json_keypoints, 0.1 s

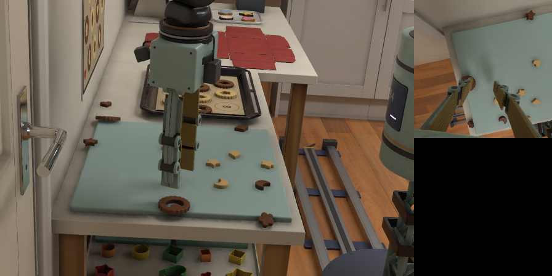R 677 512 868, -1 -2 -100, -33 -94 2, 67. Camera 685 1638 1399, -4 -92 -39, -100 2 7
{"arm": {"points": [677.7, 514.3, 987.6, 691.2, 552.9, 866.8, 662.1, 471.1, 868.6]}}

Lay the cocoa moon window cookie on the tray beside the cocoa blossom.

{"arm": {"points": [680.9, 554.2, 981.7, 691.0, 596.2, 861.6, 671.3, 511.6, 861.8]}}
